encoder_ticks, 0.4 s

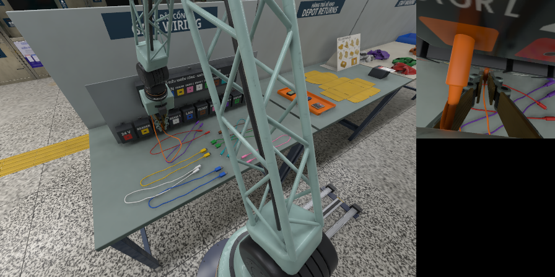R joints -6 27 122 -6 13 10, 741 72 85, 31 1 -95, 4 -100 0, 13. Torso joints 18. Base. Head -29 44. Camera 52 171 630, 62 -35 -70, -48 -88 0
1974,2350,3441,1976,2200,2164,13,18,0,0,2048,1719,2554

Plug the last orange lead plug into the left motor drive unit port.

1974,2337,3445,1981,2207,2160,21,18,0,0,2048,1718,2554
